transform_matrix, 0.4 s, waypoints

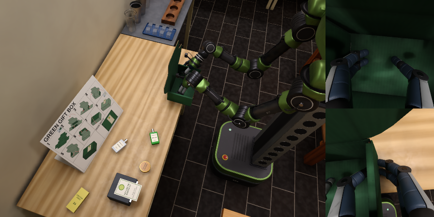R 644 -112 890, 56 -1 -83, -1 -100 0, 4, tips 0 -19 143, 12 2 145, -12 2 145. L 622 49 882, 36 6 -93, 1 -100 -6, 50, tips 0 34 145, 12 -33 147, -12 -33 147. Base. Camera 492 935 2089, 14 -51 -85, -95 -30 3
right matrix: 0.831 -0.014 0.557 0.644 -0.013 -1.000 -0.006 -0.112 0.557 -0.002 -0.831 0.890; gripper: 0.004; thumb: 0.000 -0.019 0.143; index: 0.012 0.002 0.145; middle: -0.012 0.002 0.145
left matrix: 0.935 0.006 0.355 0.622 -0.016 -0.998 0.057 0.049 0.355 -0.059 -0.933 0.882; gripper: 0.050; thumb: 0.000 0.034 0.145; index: 0.012 -0.033 0.147; middle: -0.012 -0.033 0.147
base: 0.000 0.000 0.000

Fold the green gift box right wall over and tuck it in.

right matrix: 0.775 -0.064 0.628 0.645 -0.004 -0.995 -0.097 -0.112 0.632 0.073 -0.772 0.879; gripper: 0.000; thumb: 0.000 -0.012 0.141; index: 0.012 -0.010 0.139; middle: -0.012 -0.009 0.139
left matrix: 0.939 0.004 0.343 0.621 -0.019 -0.998 0.062 0.051 0.343 -0.065 -0.937 0.865; gripper: 0.066; thumb: 0.000 0.045 0.147; index: 0.012 -0.033 0.146; middle: -0.012 -0.042 0.149
